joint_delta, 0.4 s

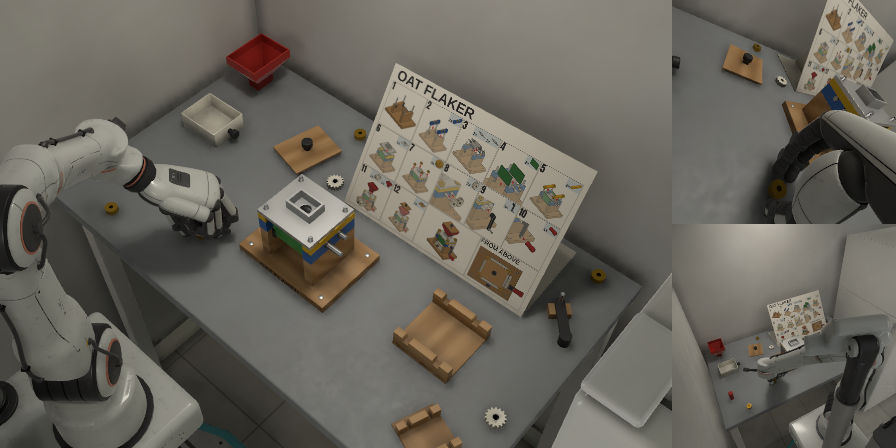R joints -41 -9 138 -63 65 92, 420 146 876, -1 0 -100, 76 -65 -1, 34, tips 22 39 176, 33 94 178, 9 94 178, -14 57 94, -30 55 85. Torso joints 418. Base. Camera -110 -724 2101, 45 43 -78, 67 -74 -2

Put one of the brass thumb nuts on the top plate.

R498505504495495513494t500504500i501495500m500496500r500500500l500500500 B500500500
